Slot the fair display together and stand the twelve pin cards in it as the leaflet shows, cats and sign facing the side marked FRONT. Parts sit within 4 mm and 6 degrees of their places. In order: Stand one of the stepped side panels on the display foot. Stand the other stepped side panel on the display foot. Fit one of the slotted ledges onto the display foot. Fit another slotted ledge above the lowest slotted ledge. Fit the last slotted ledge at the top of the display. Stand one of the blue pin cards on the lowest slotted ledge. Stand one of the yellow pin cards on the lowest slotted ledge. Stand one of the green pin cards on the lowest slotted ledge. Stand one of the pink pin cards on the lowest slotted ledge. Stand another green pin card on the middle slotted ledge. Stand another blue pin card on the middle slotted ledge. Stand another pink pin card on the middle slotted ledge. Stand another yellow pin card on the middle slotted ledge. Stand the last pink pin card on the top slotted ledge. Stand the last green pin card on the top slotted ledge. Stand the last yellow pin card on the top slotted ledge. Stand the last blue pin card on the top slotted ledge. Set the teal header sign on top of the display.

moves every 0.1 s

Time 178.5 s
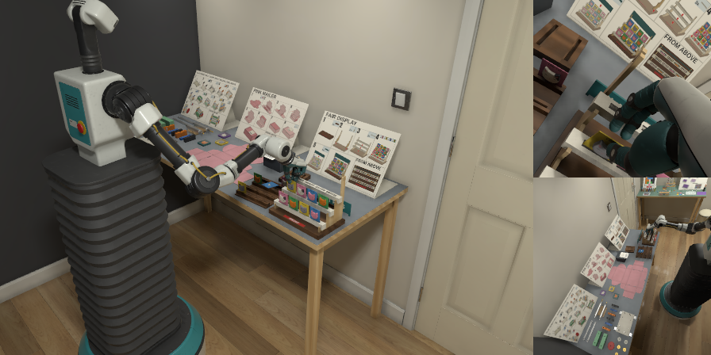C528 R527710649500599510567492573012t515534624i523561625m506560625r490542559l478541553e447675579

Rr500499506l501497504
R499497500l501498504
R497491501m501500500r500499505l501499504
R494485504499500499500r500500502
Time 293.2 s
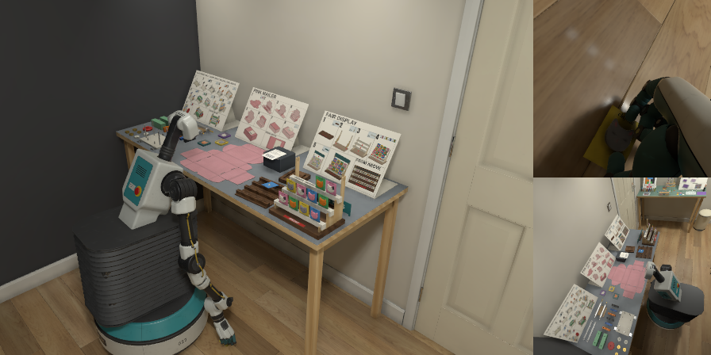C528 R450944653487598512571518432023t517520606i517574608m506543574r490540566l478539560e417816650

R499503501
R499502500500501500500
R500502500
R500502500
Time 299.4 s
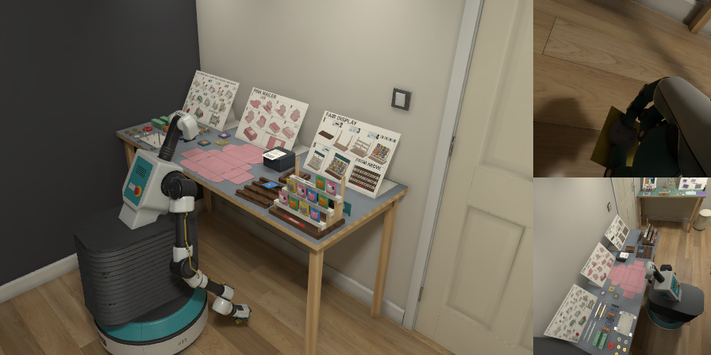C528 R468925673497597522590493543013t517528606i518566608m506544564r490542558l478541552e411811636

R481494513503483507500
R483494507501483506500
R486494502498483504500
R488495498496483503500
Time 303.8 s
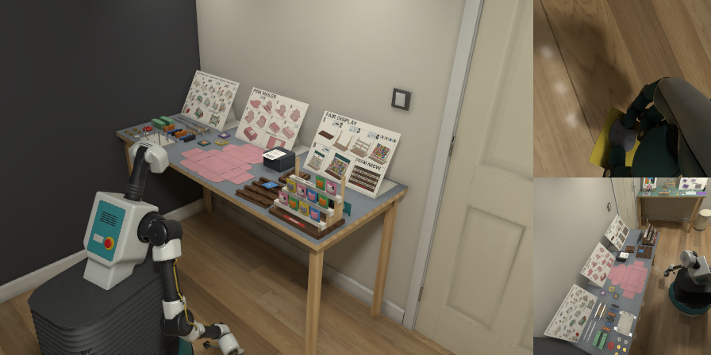C528 R461922596497598480514521597013t518527607i517565607m506544564r490542558l478541552e418809553

hold
hold
R500497500
R501493501e501496501
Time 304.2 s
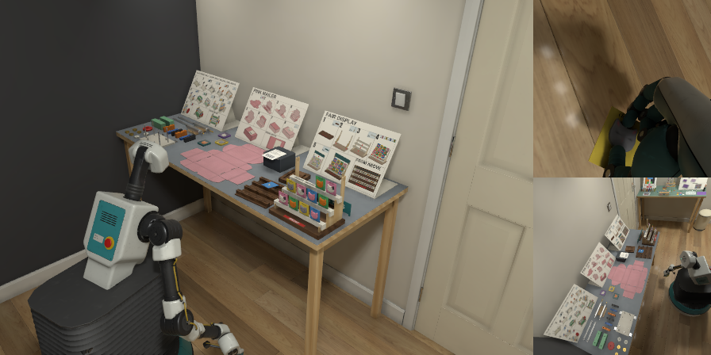C528 R461922596497598480514521597013t518527607i517565607m506544564r490542558l478541552e418809553

R501488502e501491503
R502483503501500499500e500486505
R500479502e500481506
R500475502e500477506
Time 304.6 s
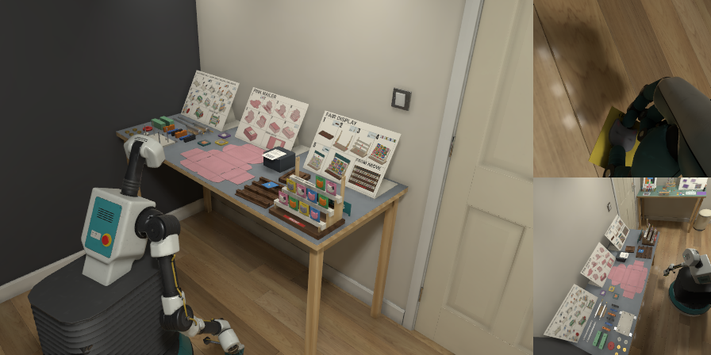C528 R462916597497598481515519597013t518527607i517565607m506544564r490542558l478541552e418804554

R500471501e500474504
R500468500500500500500e499473500
R500470500e499474501
R500474500e500475505
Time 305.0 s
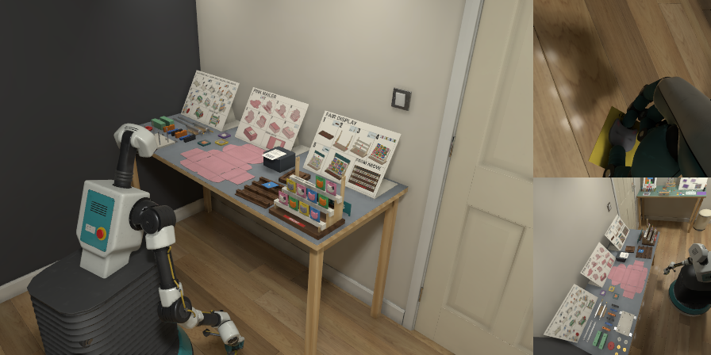C528 R462904597498598481515519597013t518527607i517565607m506544564r490542558l478541552e418793554

R500476500e501475508
R500475501e501475508
R499475500e500475506
R499476500e501475506
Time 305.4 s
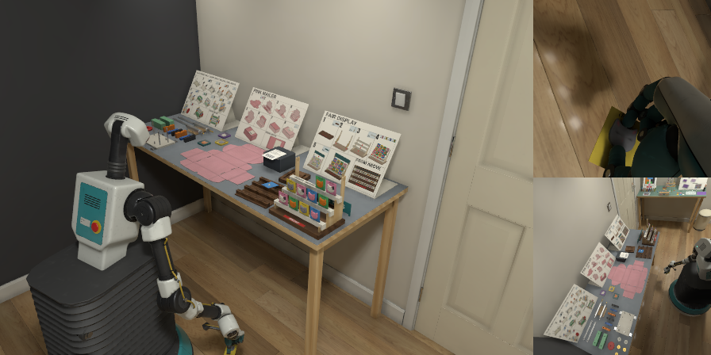C528 R462895598497598481515519597013t518527607i517565607m506544564r490542558l478541552e418783556

R499475500e501475505
R500475500e501474506
R499476499e502475507
R499476499e502475506
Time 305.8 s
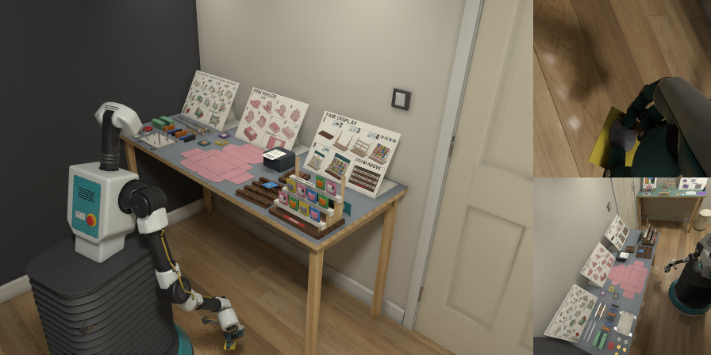C528 R462887598497598481515519597013t518527607i517565607m506544564r490542558l478541552e418774558

R499475500e502474506
R499474499e501474505
R499475499e502474507
R499475499e502474507
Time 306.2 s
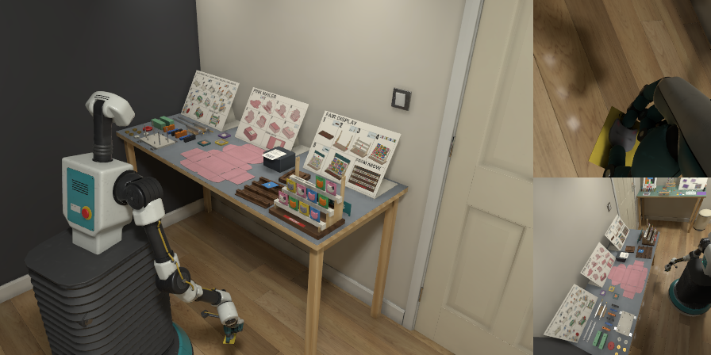C528 R462878597498598481515519597013t518527607i517565607m506544564r490542558l478541552e418764560

R499475500e502474507
R499474500e502474505
R499475499e502474505
R499476499e503474506
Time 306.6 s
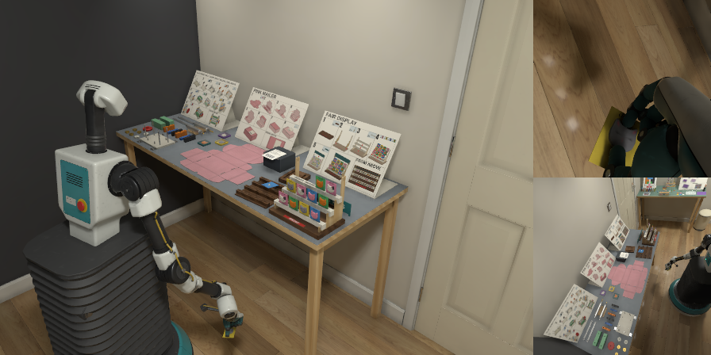C528 R462869597497598481515519597013t518527607i517565607m506544564r490542558l478541552e418754562

R499477499e503474507
R498476499499500500500e503474506
R498475499e502474505
R499474499t499504498e503473506
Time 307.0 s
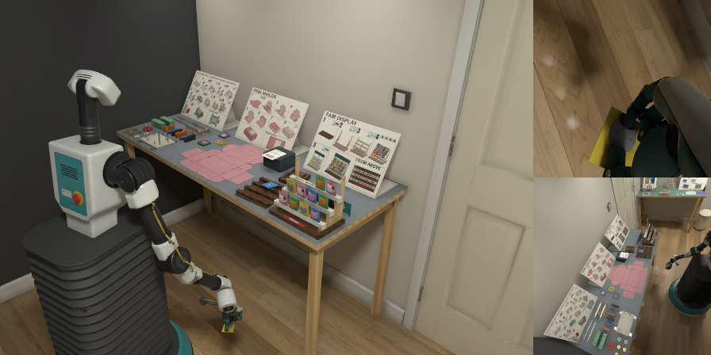C528 R461860597497598480514520597013t518527607i517565607m506544564r490542558l478541552e419744564

R499475499e504473507
R499476499e506473509
R498479499t499503499i501496499m500500501e511470518
R499484498499500501500i501497499m500500502r500500501l501499501e518470526
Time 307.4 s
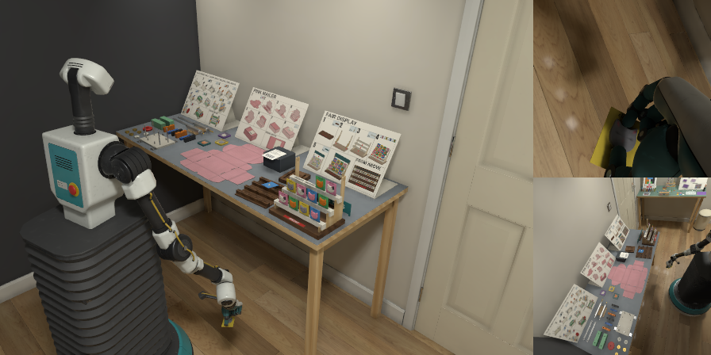C528 R461852596497598480515520597013t517527607i518565608m506544565r490542558l478541552e421733567

R499489499l501499502e515479522
R499494499m500500502r500500502e509490511
R499497499e502497502
Re501499500
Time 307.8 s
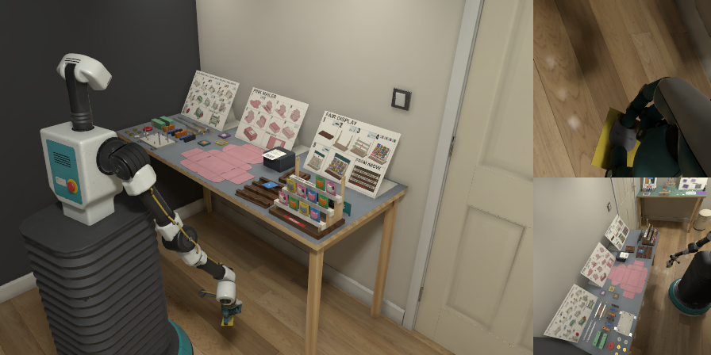C528 R461851596496598479514521597012t516527607i518565608m506544567r490542560l479540554e425728573

hold
hold
R501492502
R502486504
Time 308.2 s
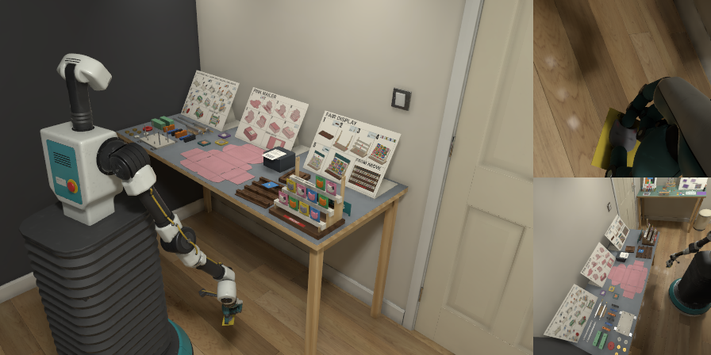C528 R461850596496598479514521597012t516527607i518565608m506544567r490542560l479540554e424728571

R501478505501501500500
R503469508501502499500
R505460510501503499500
R507451514501503500500t502503499i500497499m500499501l500500501
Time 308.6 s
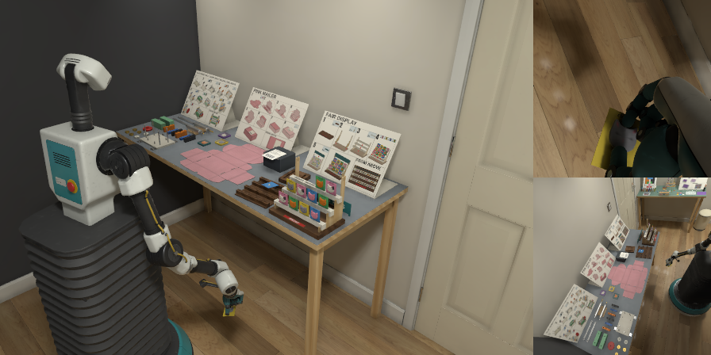C528 R463838599497598480517520597012t516527607i518565608m506544567r490542560l479540554e415730556

R508443516501503500500
R509439517501503500500t501504498
R508439517501503500500i500496498m500500499r500500499l500500499
R508438518501504500500t500505498m500501498
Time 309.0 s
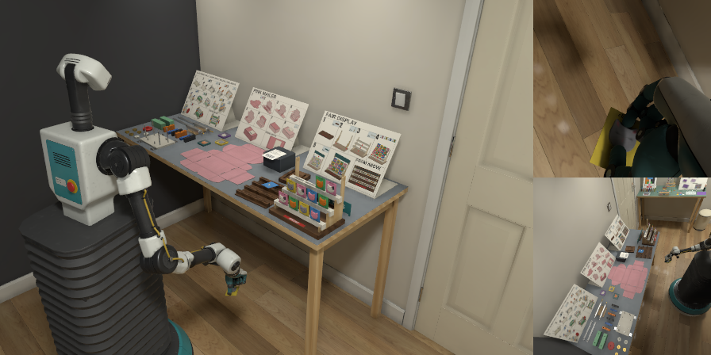C528 R466815605496598482521518596012t517527607i517565608m506544567r490542560l478540554e413728543

R507439517501504500500r500500498l500501498
R507439516501506500500t501504498m500501498r500501498
R506439516501507501500
R505439516502509501500
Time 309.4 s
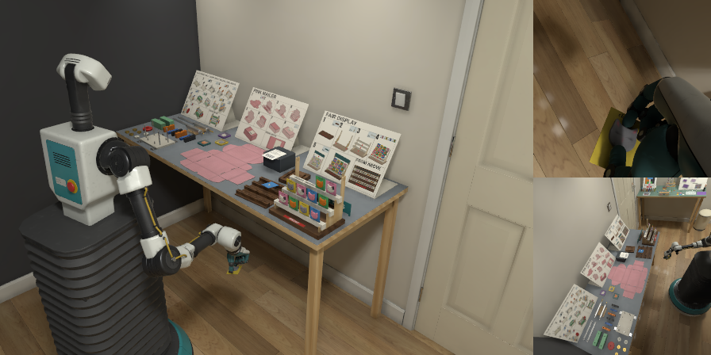C528 R469792612495599484529517594013t517527607i517565608m506545565r490542558l478541553e417724535

R505438516502509500500
R504439514502510500500
R504438514502509500500
R504438515502509500500
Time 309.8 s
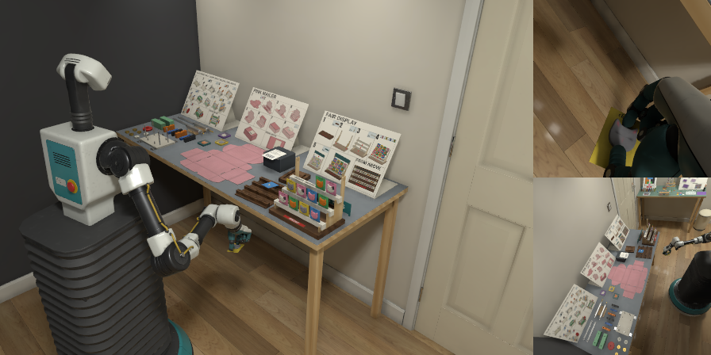C528 R471769617493599488541514590013t517527607i517565608m506545565r490543558l478541553e426718531

R504438515502509500500
R504439515502510500500
R504438515503510500500
R503439516503510500500
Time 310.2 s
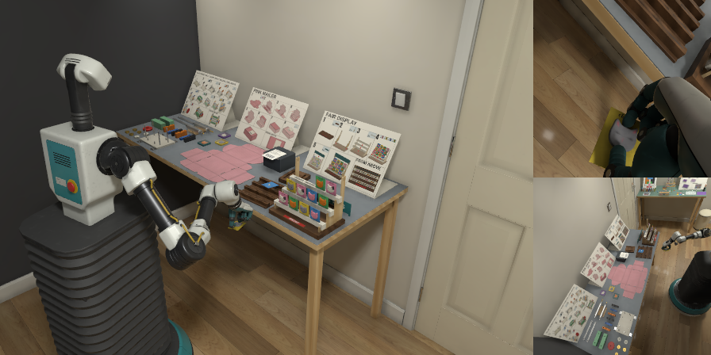C528 R473746623492599492552511585013t517527607i517565608m506545565r490543558l478541553e439709530

R504442519502510500500
R506450526502511500500
R507461533503511500500
R507476539503511500500
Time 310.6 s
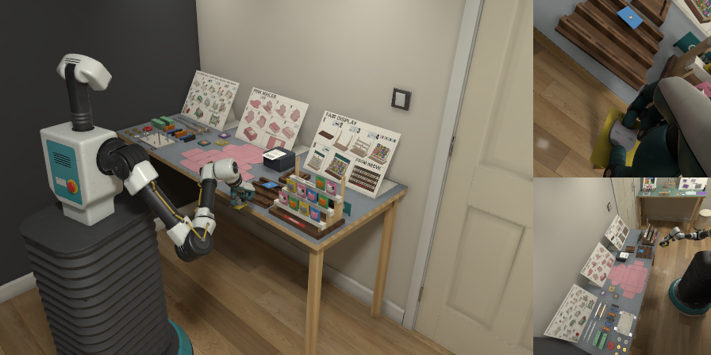C528 R475728633491600497564507577013t517527607i517565608m506545565r490543558l478541553e442713544

R507488542502510499500
R507496545502510499500
R508499546502510499500
R509500548502511499500
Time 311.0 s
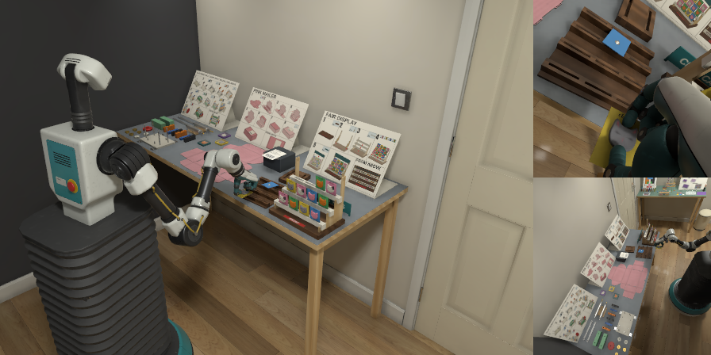C528 R479727650491600502574505567013t518527607i517565608m506545565r490543558l478541553e429725578

R509500550502512499500
R509500549502512499500
R509500549502511498500
R508501545503511498500
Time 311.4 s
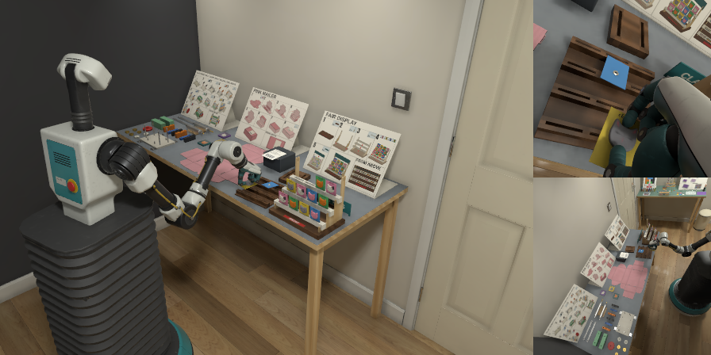C528 R483727669492600506583503555013t518527607i517566608m506545565r490543558l478541553e422722601

R507503541503510498500
R505507529502507499500
R503511516501504499500
R501510506
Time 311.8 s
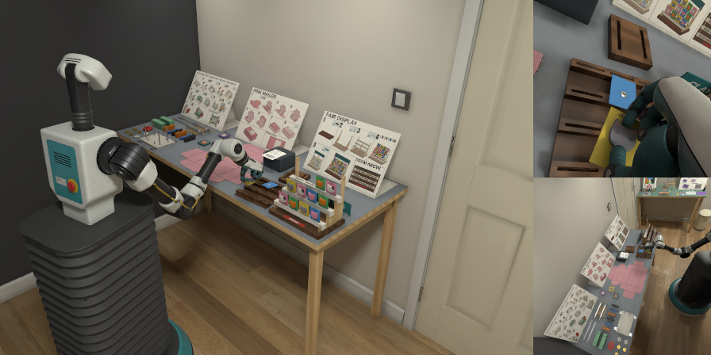C528 R485730680493599509588502548013t518527607i517566608m506545565r490543558l478541553e419718611

hold
hold
hold
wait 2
R498499499
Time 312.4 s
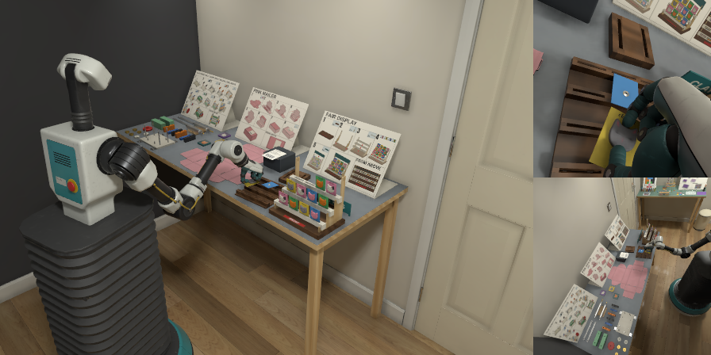C528 R485731680494599509588501548013t518527607i517566608m506545565r490543558l478541553e418718611

hold
hold
hold
R499504499500498500500
R500511499500496500500
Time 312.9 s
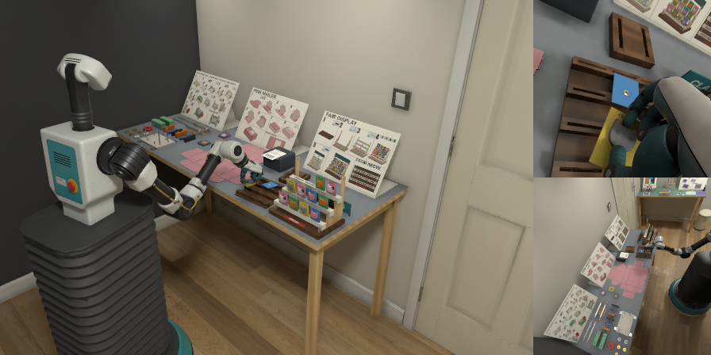C528 R485732680494599509588501548013t518527607i517566608m506545565r490543558l478541553e418718610

R501518498501495501500
R501519499501495501500
R500515499
R499509500501498500500t499504498i501495498
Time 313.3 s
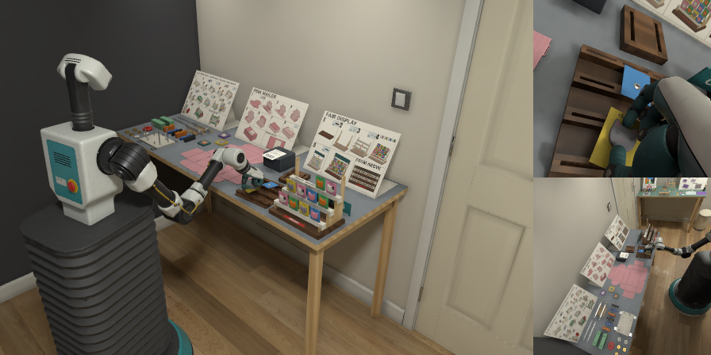C528 R485739679492599509584502554013t518527607i517566608m506545565r490543558l478541553e419720606

R499506499
R499505499
R499505500
R499504500
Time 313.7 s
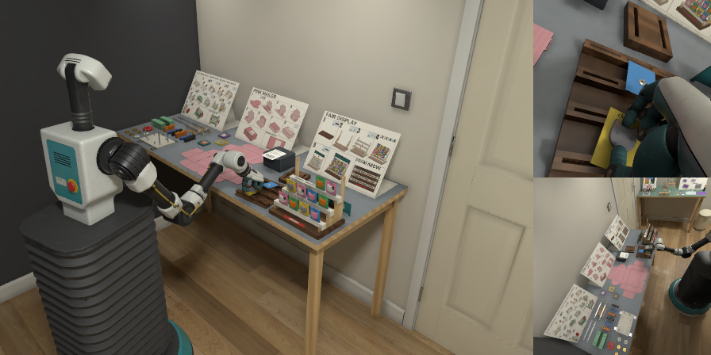C528 R485742679492599510584502554013t517528607i518566608m506545565r490543558l478541553e419721605

R499502500t500503499i501496499
Rm500499501r500499501l501499501
hold
Ri500495498
Rt500503499
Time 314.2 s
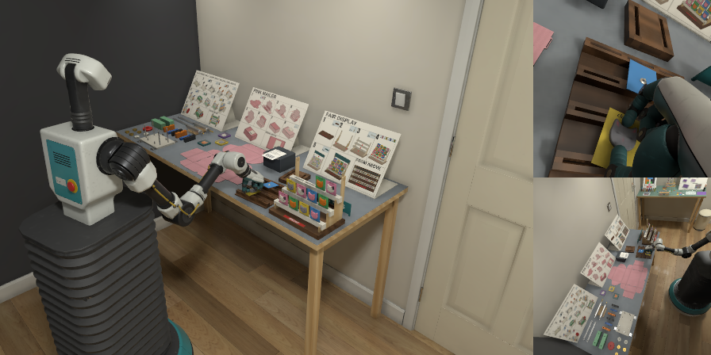C528 R485742679492599510584501554012t517528606i518566608m506544566r490541559l479540553e419721605

Rm500501499r500501499l500501499
Rt501504499
Rt500502500i500497499
R499499500t499500500i500499500m500499501r500499501l500499501
R499498500t500498500i500502500
Rt499495500i499505500
R498495499t499493500i499507500m500500502r500500502l500500501
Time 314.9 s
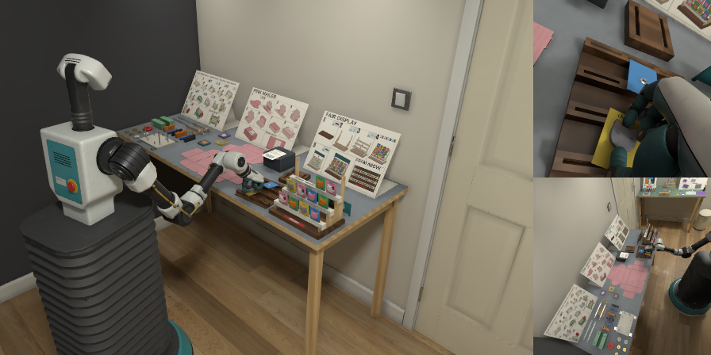C528 R485742680492599510584502554015t516526606i517568608m506544566r490541559l478540553e419721605

R498492499t500495500m500500505l500500502
R498488499t501498500m500500506r500500502
R499485500m500500505r500500502
R499486500m500500503r500500502l500500502
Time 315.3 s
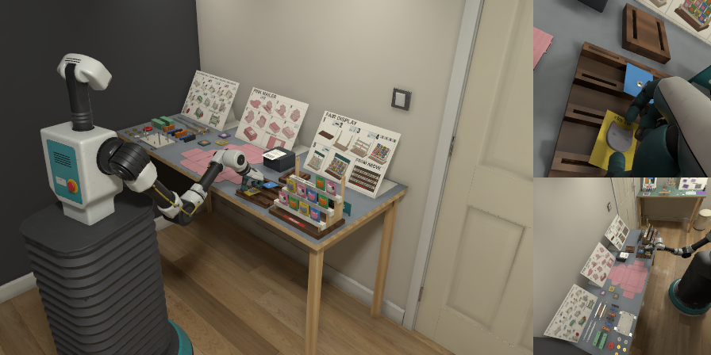C528 R485739679492599510584501554022t516521606i516573608m506544572r490541561l478540555e419721606

R499491500m500500502r500500502
Rr500500502
Rr500500502l501500502
Rr500500502
Ri500500499
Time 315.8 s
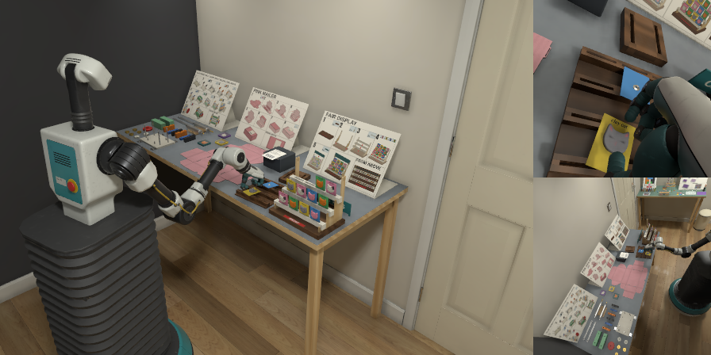C528 R485737679492599510584501554022t517521606i516573608m506544574r490541565l479540558e419720606

R499498500500497500500r500499501l500499501
R499498500500493499500r500499501
R499498500500487499500
R499498500500483498500
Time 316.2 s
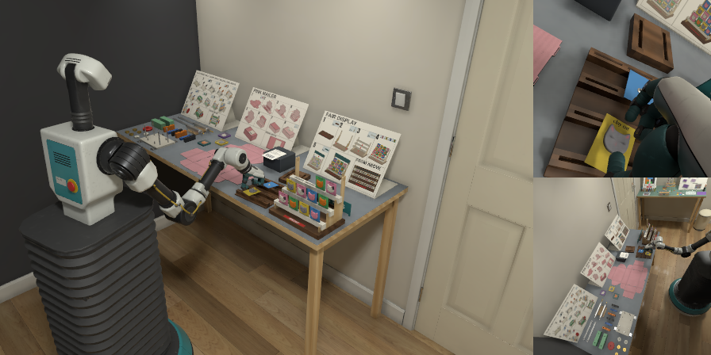C528 R485737680492599509577501564022t517521606i517573607m506544574r490540566l478539559e421720605

R499498500500481498500
R499498500500480498500
R499498500500479498500
R499498500500479498500
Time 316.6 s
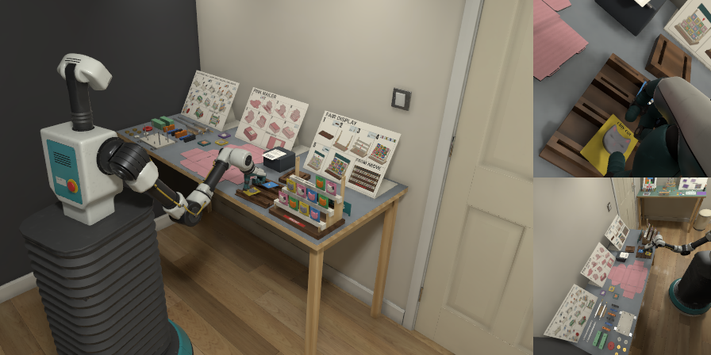C528 R485737680493600506557499582022t517521606i517573607m506544574r490540566l478539559e426720602

R499498500500479498500
R499498500500479498500
R499498500500478499500
R499498500500479499500
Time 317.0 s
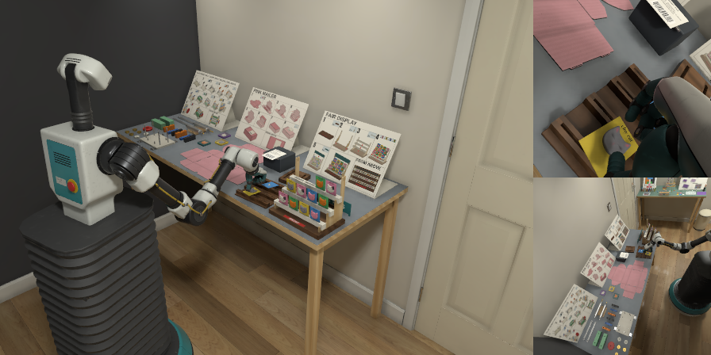C528 R485737680493600504532499595022t517521606i517573607m506544574r490540566l478539559e431718600

R499498500500479498500
R499498500500479498500
R499497500500479498500
R499498500500479498500
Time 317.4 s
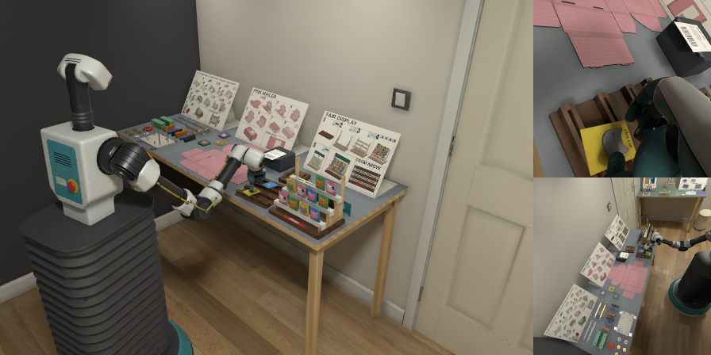C528 R486737680495600502504498600022t517521606i517573607m506544574r490540566l478539559e436714600

R498498500500479498500
R498498500500479498500
R499498500500479498500
R499498500500478499500
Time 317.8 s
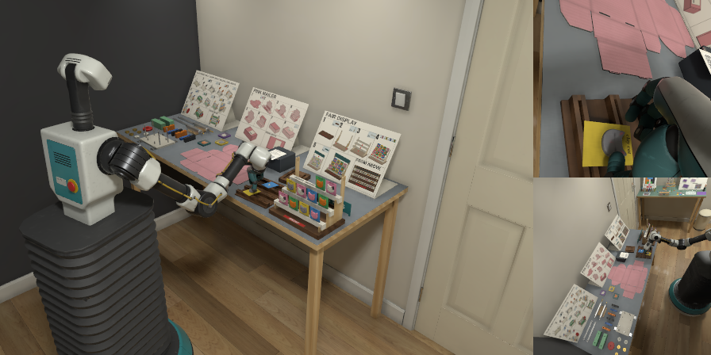C528 R486737680498600501476499597022t517521606i517573607m506544574r490540566l478539559e440710602

R499498500500479499500
R498498500500479498500
R498498499500480498500
R498497500500481498500
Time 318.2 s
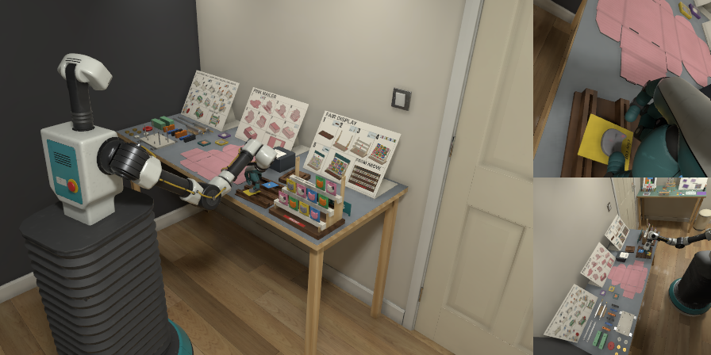C528 R486737680500600500450500587022t517521606i517573607m506544574r490540566l478539559e443705607

R499497500500485499500
R498498500500490499500
hold
R498498499500498500500
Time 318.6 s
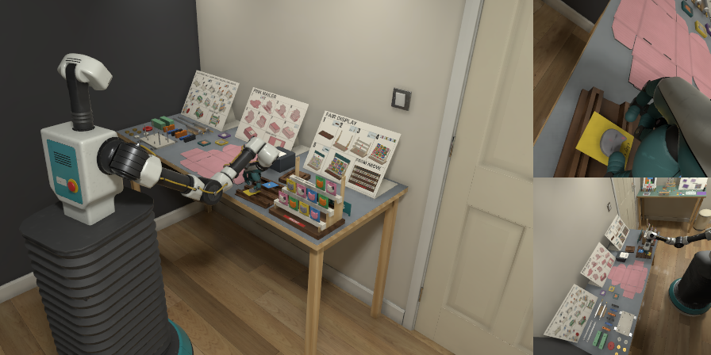C528 R485737680501600500440500580022t517521606i517573607m506544574r490540566l478539559e445701610

hold
hold
hold
R500504500
R501510500
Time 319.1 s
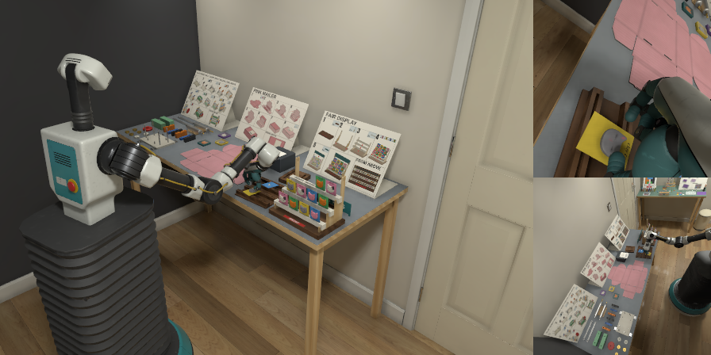C528 R486738680500600500440500580022t517521606i517573607m506544574r490540566l478539559e445701610

R501513500
R500511500
R499506500
hold
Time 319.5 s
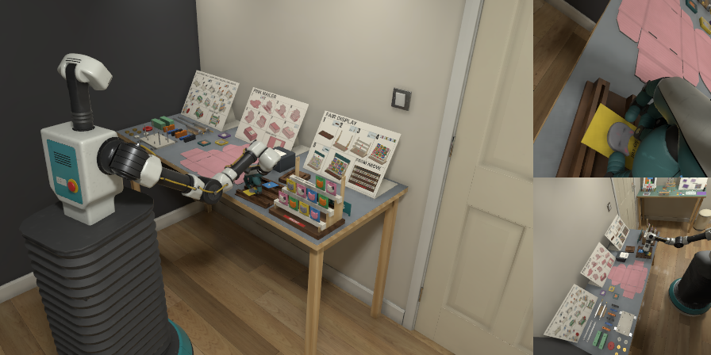C528 R486743680500600500439500580022t517521606i517573607m506544574r490540566l478539559e445701610

R499499499
Rt501505500i501496501
hold
Ri500495501
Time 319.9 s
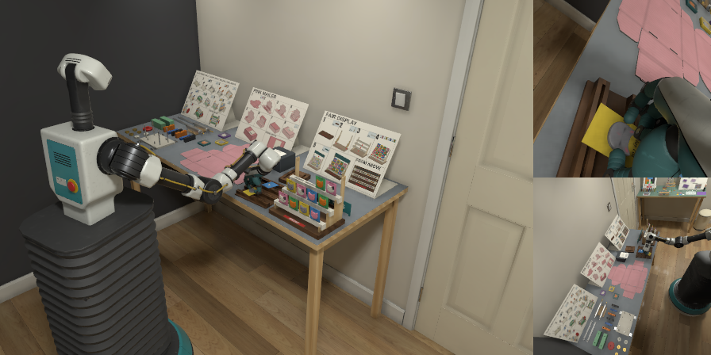C528 R486743680500600500439500580018t517524607i517570608m506544574r490540566l478539559e445701610

Rt499498500i500495500
Ri500495500
Rt500500499i500499499
Rt500504499i500499499m500500497r500500497l501500498
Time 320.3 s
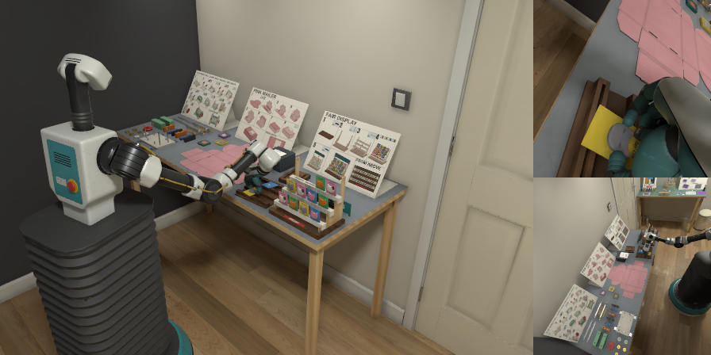C528 R486743680500600500440500580017t517523606i517567607m506544574r490540566l478539559e445701610

hold
Rt500504499i500497499m500500497r500500497l501501497
Rm500500497r500500497
Rt501503499i501496499m500500497r500500497l500500498
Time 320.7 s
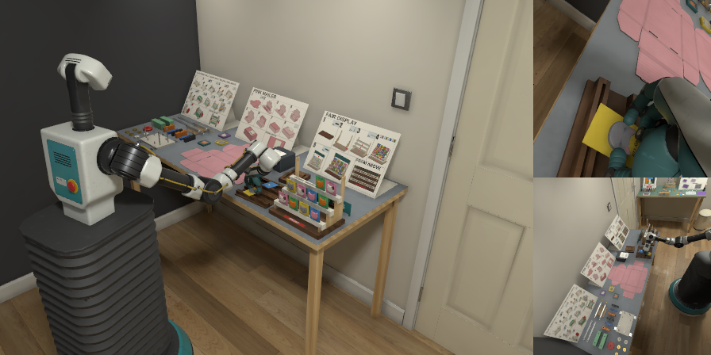C528 R486743680500600500440500580016t517525606i517568607m506544569r490540562l479540556e445701610

Rm500500497r500500497l500500498
hold
Rm500500497r500501498l500501498
hold
hold
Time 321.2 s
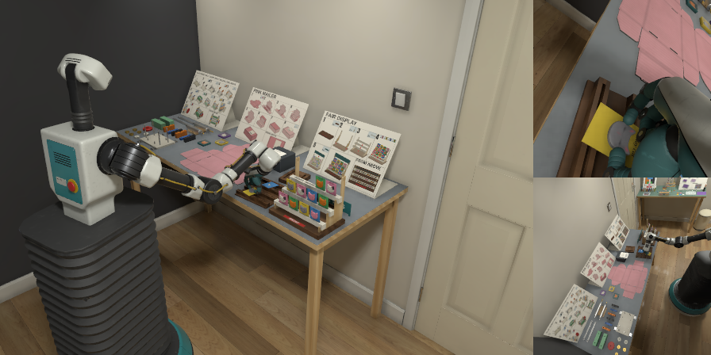C528 R486743680500600500440500580016t518525606i518568607m506544565r490541559l478541553e445701610

Rm500501499r499501499l500501499
R498497500
R498494500
R498491499
R499489499
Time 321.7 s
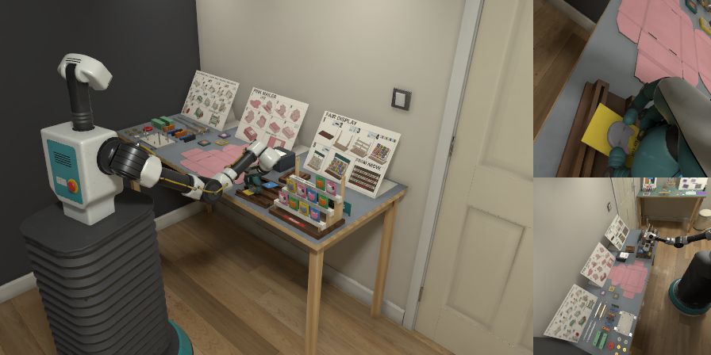C528 R486742680500600500440500580016t518525606i518568608m506545564r490542558l478542552e445701610

R499488499
R499488500
R499488500
R499490500
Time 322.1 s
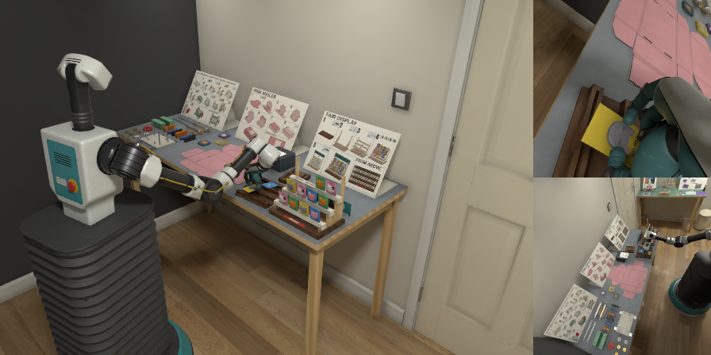C528 R486738680500600500440500580016t518525606i518568608m506545564r490542558l478542552e445700610

hold
hold
hold
R498497499503500498500
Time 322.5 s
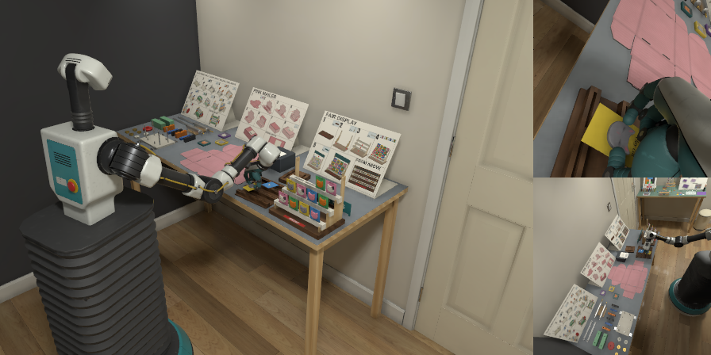C528 R486737680500600500440500580016t518525606i518568608m506545564r490542558l478542552e445700610

R496496499505499495500
R494496498508497491500
R492495498510496488500
R492494497512496485500
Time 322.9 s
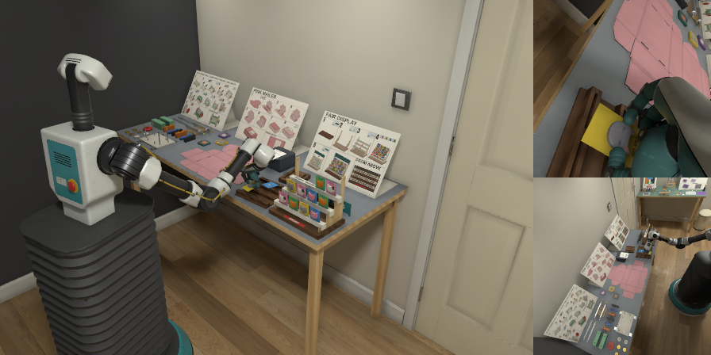C528 R485735680513599512437499577016t518525606i518568608m506545564r490542558l478542552e443706605

R492494497513496485500
R492494498514496485500
R492495498514496485500
R492495498513496484500
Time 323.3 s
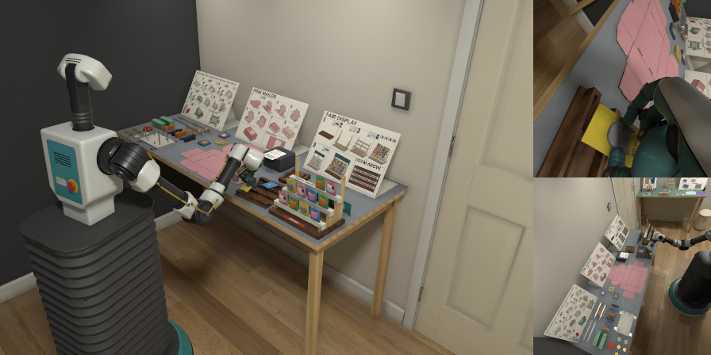C528 R483733680531590530432499574016t518525606i518568608m506545564r490542558l478542552e438715596

R491495498513496484500
R491495498514496485500
R492495498514496485500
R493495498513496485500
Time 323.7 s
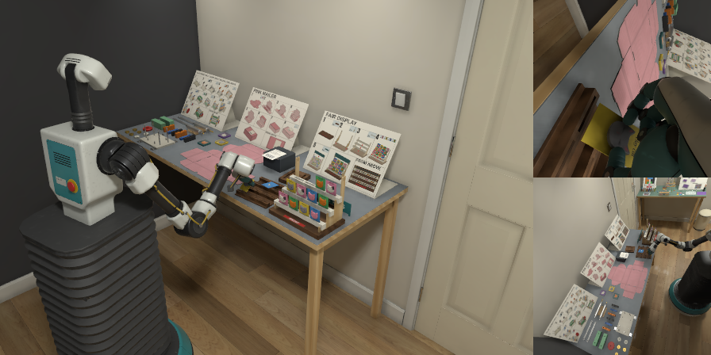C528 R481731680546575547429500570016t518525606i518568608m506545564r490542558l478542552e433722586

R492495499513495484500
R492496499514495484500
R492496498514496484500
R493496498513496485500
